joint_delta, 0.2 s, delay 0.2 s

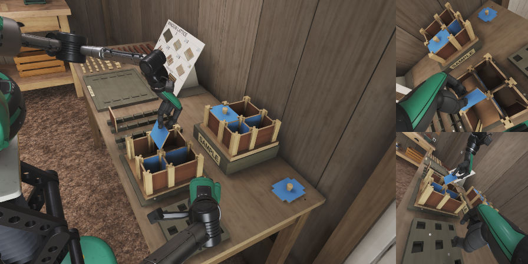R joints 30 75 -54 99 134 -35 -80, 442 -254 112, 18 30 -94, 46 82 35, 19, tips 15 23 125, 15 71 125, 6 43 74, -10 41 66, -21 39 59. L joints 65 26 -70 93 54 -90 61, 470 35 164, -39 -2 -92, -92 0 39, 1, tips 15 -39 124, 24 -55 126, 7 -55 125, -10 -43 56, -22 -42 51. Torso joints 361. Base. Camera 190 -638 703, 42 67 -61, 87 -48 6

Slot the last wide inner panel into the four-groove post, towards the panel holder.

R500499500500500500500501t500500500i500500500m500500500l500500499 L467575454695314533626499t502487495i498507497m499507497r500500500l501500500 B500500500
